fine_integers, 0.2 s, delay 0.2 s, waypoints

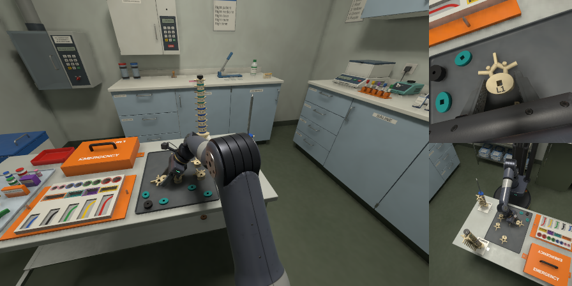R 590 238 22, 0 65 -76, 100 -1 -1, 48. Base. Head -12 32. Camera 29 135 540, 83 -18 -53, -21 -98 0
59013,23841,2243,-18246,-18034,-6626,4778,0,0,0,-2166,5590

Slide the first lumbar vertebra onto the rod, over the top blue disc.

59013,23841,2443,-18287,-18057,-6579,3503,0,34,0,-2162,5592
